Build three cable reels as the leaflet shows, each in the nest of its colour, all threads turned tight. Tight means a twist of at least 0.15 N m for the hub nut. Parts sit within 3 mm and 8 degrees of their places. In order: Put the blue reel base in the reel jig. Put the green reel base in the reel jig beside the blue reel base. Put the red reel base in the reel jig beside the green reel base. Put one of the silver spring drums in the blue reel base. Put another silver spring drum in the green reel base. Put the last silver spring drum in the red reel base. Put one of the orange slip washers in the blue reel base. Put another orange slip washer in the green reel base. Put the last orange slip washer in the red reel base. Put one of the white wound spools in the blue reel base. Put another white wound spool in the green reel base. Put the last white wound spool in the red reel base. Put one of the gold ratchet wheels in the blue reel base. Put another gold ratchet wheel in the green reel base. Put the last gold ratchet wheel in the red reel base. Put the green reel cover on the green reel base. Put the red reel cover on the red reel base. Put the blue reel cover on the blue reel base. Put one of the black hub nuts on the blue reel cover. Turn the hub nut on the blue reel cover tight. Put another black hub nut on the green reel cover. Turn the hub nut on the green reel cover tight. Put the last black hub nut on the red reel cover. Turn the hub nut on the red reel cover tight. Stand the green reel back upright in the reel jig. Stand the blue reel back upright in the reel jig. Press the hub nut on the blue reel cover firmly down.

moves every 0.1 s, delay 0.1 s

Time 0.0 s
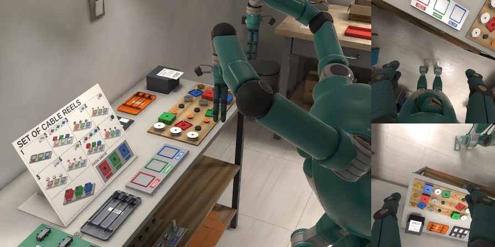C531 R566693710500600500490500400126t500425646i512574647m488574647e633669714 L528690590500600500509500600126t500575645i512426647m488426647e542645518

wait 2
B501497499
B502493499
B503490498
B503487497
B504484497
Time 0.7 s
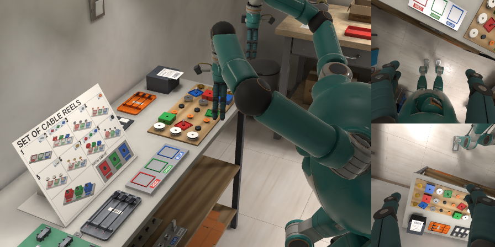C531 R566693714500600500490500401126t500425646i512574647m488574647e633669718 L527690594500600500510500599126t500575645i512426647m488426647e541645523

B505481496
B506479495
B507476495
B507474495
B507471494
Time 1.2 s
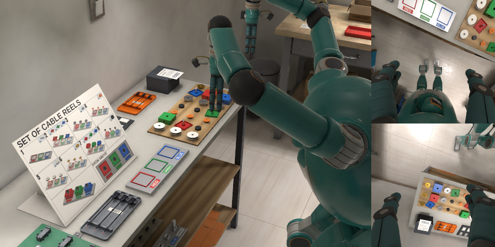C531 R567693728500600500488500401126t500425646i512574647m488574647e634669730 L525690608500600500512500599126t500575645i512426647m488426647e539645537

B508469494
B509467493
B510465493
B510464492
B510463492
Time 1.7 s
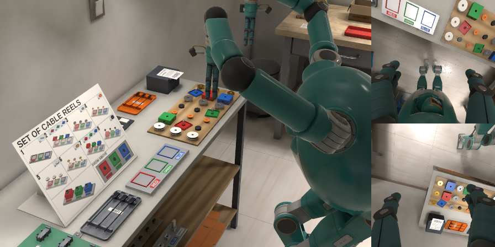C531 R568693748500600500486500401126t500425646i512574647m488574647e635669749 L523690630500600500514500599126t500575645i512426647m488426647e535645558

B510462492
B510461492
B510461492
B511460492
B511460492
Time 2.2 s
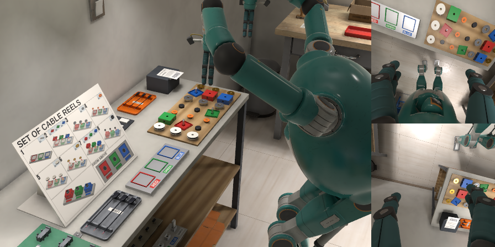C531 R570693772499600500482500402126t500425646i512574647m488574647e637669770 L522690655500600500517500598126t500575645i512426647m488426647e531645583

B510461492
B510462492
B510462492
B510463492
B509465493
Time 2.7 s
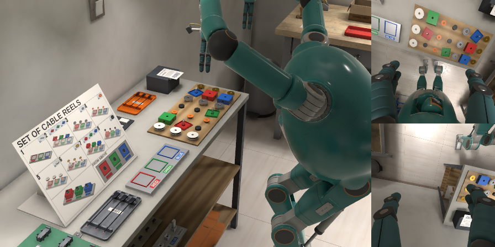C531 R573693798499600500479500402126t500425646i512574647m488574647e640669792 L521690682500600500521500598126t500575645i512426647m488426647e528645607

B509466493
B509468493
B508470494
B507472494
B507474495
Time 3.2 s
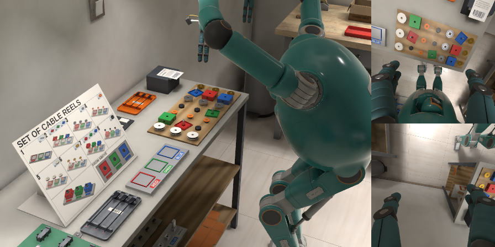C531 R575693814500600500477500403126t500425646i512574647m488574647e642669809 L521690700500600500523500597126t500575645i512426647m488426647e526645627

B506477495
B506480496
B505483496
B504486497
B503489498
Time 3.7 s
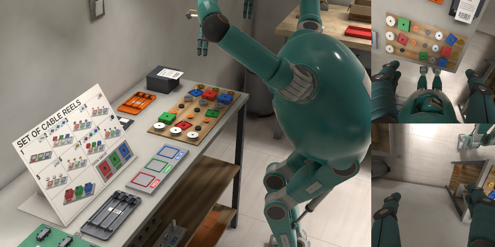C531 R577693826500600500476500403126t500425646i512574647m488574647e644669819 L521690713500600500524500597126t500575645i512426647m488426647e525645640

B502491499
B501494499
hold
hold
hold
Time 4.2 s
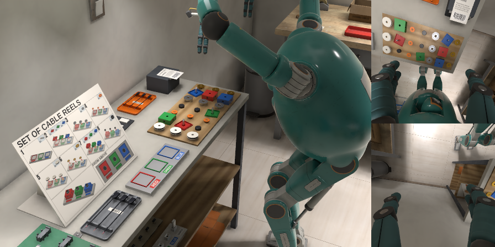C531 R578693829499600500475500403126t500425646i512574647m488574647e645669822 L522690716500600500525500597126t500575645i512426647m488426647e525645643

hold
hold
hold
hold
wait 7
L498500505500499500500t500496500i500504500m500504500
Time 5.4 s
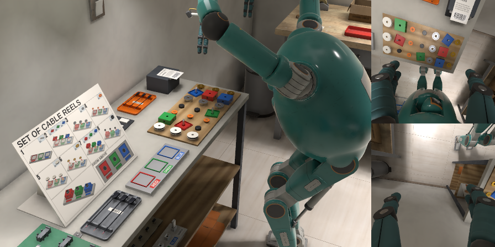C531 R578693829500600500475500403126t500425646i512574647m488574647e645669822 L521690716500600500524500597126t500575645i512426647m488426647e525645643

L495500511500497500500t500488500i500512500m500512500
L492500518500495500500t500488500i500512500m500512500
L489501523500494500500t500490500i500511500m500511500
L487503528500492500500t500493500i500511500m500511500
L486507530500492500500t500494500i500511500m500511500
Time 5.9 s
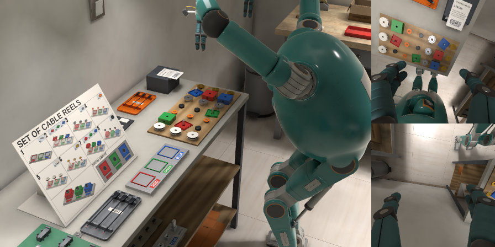C531 R578693829500600500475500403126t500425646i512574647m488574647e645669822 L516691728501600500513500599098t500559646i512444647m488444647e526647654

L488517527500493501500t500495500i500511500m500511500
L491527520500494501500t500494500i500511499m500511499
L493534514t500493499i500511494m500511494
L495536510501497500500t500492499i500512489m500512489
L497537507t500491498i500513485m500513485
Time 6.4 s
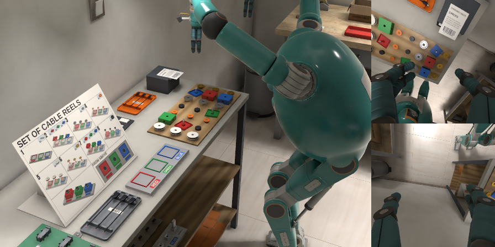C531 R578693829500600500475500403126t500425646i512574647m488574647e645669822 L512705736500600500505500600073t500551645i512461641m488461641e525655664

L498537506500498500500t500491495i500511489m500511489
L498537505t500491492i500510494m500510494e495514503
L499537503t500490489i500510498m500510498
L499537502t500488489i500512500m500512500
L499537502501499501500t500490492i500507500m500507500
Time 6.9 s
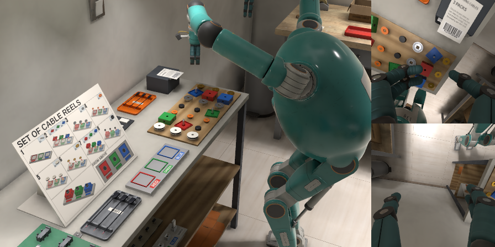C531 R578693829500600500475500403126t500425646i512574647m488574647e645669822 L511725738500600499504501600040t500534634i512478631m488478631e522663665

L499537502t500492496i500505500m500505500
L500535501500500500500t500494499i500504500m500504500
L500530500t500495500i500503500m500503500
L500525500t500493500
L500518500t500494500
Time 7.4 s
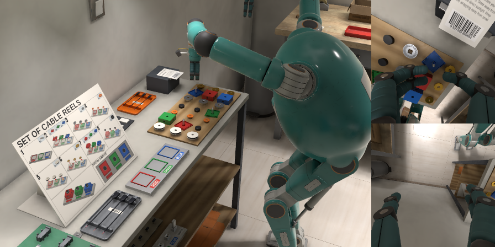C531 R578693829499600500475500403126t500425646i512574647m488574647e645669822 L511743739500600500503500600023t500524630i512484631m488484631e519672666

L500512500t500494500
L500505500t500500499
Lt500498499i500502499m500502499
Lt500498500i500500499m500500499
Lt500497499i500502499m500502499
